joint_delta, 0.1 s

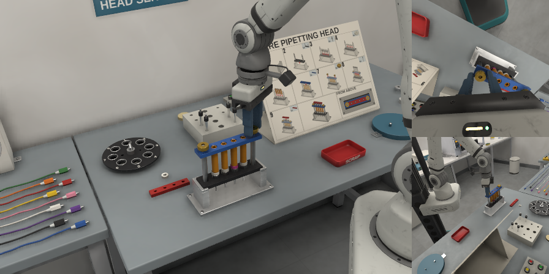R joints 29 11 125 0 44 167, 411 -191 176, 0 0 -100, 27 96 0, 32. Torso joints 484. Base. Camera 234 622 665, 29 -80 -52, -95 -31 -6

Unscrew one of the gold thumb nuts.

R500500500500500499488 B500500500
